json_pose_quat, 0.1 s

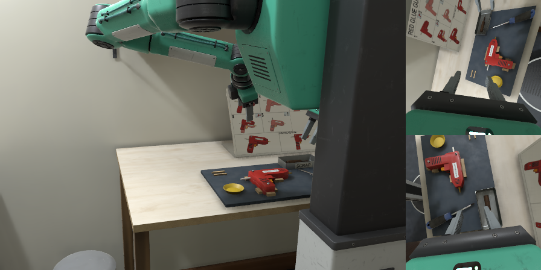R 548 -288 135, 0 42 -91, 100 0 0, 51. L 454 3 280, 51 -29 -81, -86 -7 -51, 60. Base. Camera -686 461 562, 92 -26 -29, -27 -96 1
{"right": {"position": [0.548, -0.288, 0.135], "rotation": [0.154, -0.690, -0.690, -0.153], "gripper": 0.051}, "left": {"position": [0.454, 0.003, 0.280], "rotation": [0.084, -0.669, 0.677, -0.295], "gripper": 0.060}, "base": [0.000, 0.000, 0.000]}

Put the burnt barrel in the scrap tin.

{"done": true}
